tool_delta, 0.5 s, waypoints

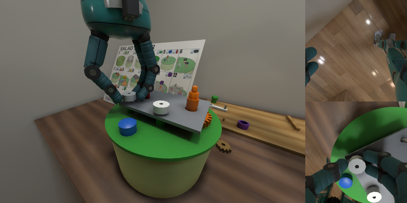R -45 62 176, 0 100 -1, 84 0 54, 22, tips 0 -20 145, 12 18 146, -12 20 146. L -437 -86 -72, -1 100 1, 97 0 23, 112, tips 0 65 146, 12 -64 147, -12 -64 147. Base. Head -14 24. Camera 216, 0 41 91, 100 0 0

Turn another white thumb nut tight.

R498496487501500440504t500498501i500503501m500501501 L500500500499499499500t500501500i500500500m500500500 B500500500
